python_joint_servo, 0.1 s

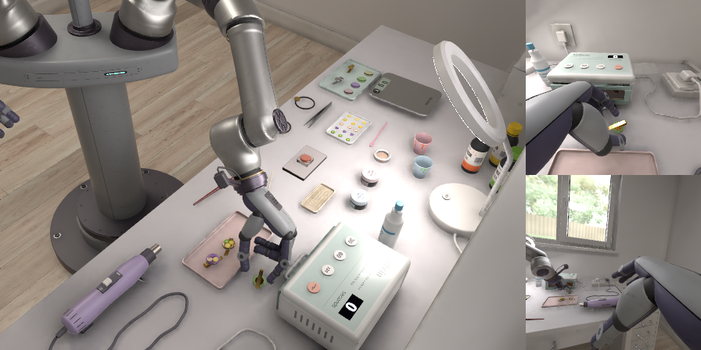R joints 10 29 124 124 47 -141, 510 -80 218, 32 66 -68, 85 12 51, 106, tips 16 -12 136, 28 115 137, 5 116 138, -18 116 134. L joints 15 63 54 118 -20 -77, 765 346 28, 45 -33 -83, -49 -87 8, 16, tips 17 -25 136, 25 -77 138, 5 -36 98, -11 -30 87. Camera 1302 221 835, -69 15 -71, 18 98 4
right.servo_j([0.177, 0.510, 2.167, 2.163, 0.818, -2.455])
right.gripper.move(0.106)
right.move_thumb(0.016, -0.012, 0.136)
right.move_index(0.028, 0.115, 0.137)
right.move_middle(0.005, 0.116, 0.138)
right.move_ring(-0.018, 0.116, 0.134)
left.servo_j([0.254, 1.102, 0.950, 2.052, -0.357, -1.346])
left.gripper.move(0.016)
left.move_thumb(0.017, -0.025, 0.136)
left.move_index(0.025, -0.077, 0.138)
left.move_middle(0.005, -0.036, 0.098)
left.move_ring(-0.011, -0.030, 0.087)

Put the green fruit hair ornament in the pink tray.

left.servo_j([0.225, 1.072, 0.986, 2.008, -0.418, -1.187])
left.gripper.move(0.022)
left.move_thumb(0.017, -0.020, 0.136)
left.move_index(0.026, -0.083, 0.138)
left.move_middle(0.005, -0.036, 0.099)
left.move_ring(-0.011, -0.030, 0.088)
